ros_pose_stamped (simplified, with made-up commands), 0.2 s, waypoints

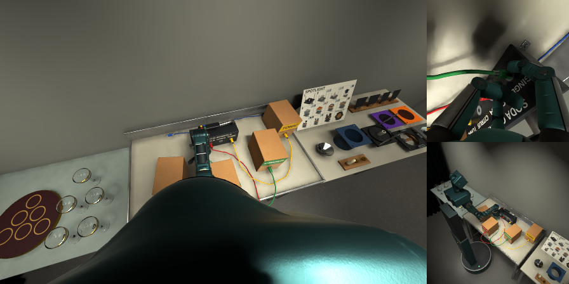R 525 -25 905, 49 4 -87, 87 8 49, 38, tips 0 30 106, 23 13 152, -22 13 150. Base. Camera 95 -14 1708, 50 -10 -86, -20 -98 0
pose: {position: {x: 0.5251, y: -0.0254, z: 0.9048}, orientation: {x: 0.652, y: 0.714, z: 0.186, w: 0.173}}
gripper: {position: 0.0379}
thumb: {thumb_x: 0.0000, thumb_y: 0.0295, thumb_z: 0.1063}
index: {index_x: 0.0234, index_y: 0.0135, index_z: 0.1522}
middle: {middle_x: -0.0219, middle_y: 0.0126, middle_z: 0.1504}
base: {forward: 0.0000, left: 0.0000, turn_left: 0.000}

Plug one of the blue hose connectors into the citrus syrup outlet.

pose: {position: {x: 0.5258, y: -0.0260, z: 0.9042}, orientation: {x: 0.652, y: 0.714, z: 0.189, w: 0.172}}
gripper: {position: 0.0410}
thumb: {thumb_x: 0.0000, thumb_y: 0.0294, thumb_z: 0.1054}
index: {index_x: 0.0244, index_y: 0.0135, index_z: 0.1522}
middle: {middle_x: -0.0239, middle_y: 0.0136, middle_z: 0.1524}
base: {forward: 0.0001, left: 0.0000, turn_left: 0.000}
